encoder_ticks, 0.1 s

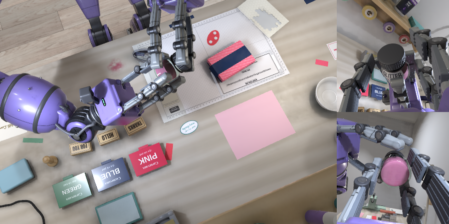R joints 106 70 -75 92 47 61 -130, 659 -3 1091, 0 83 56, 100 0 0, 38. L joints 104 65 -32 133 -143 82 119, 657 31 1115, 91 -33 -23, 0 -56 83, 64. Torso joints 247. Camera 880 -83 1651, -24 10 -97, 38 93 0
3253,2840,1199,3090,2580,2742,571,38,3227,2793,1685,3566,419,2976,3404,64,247

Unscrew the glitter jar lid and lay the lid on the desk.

3253,2840,1200,3090,2580,2742,571,26,3203,2874,1759,3524,599,2872,3291,67,247
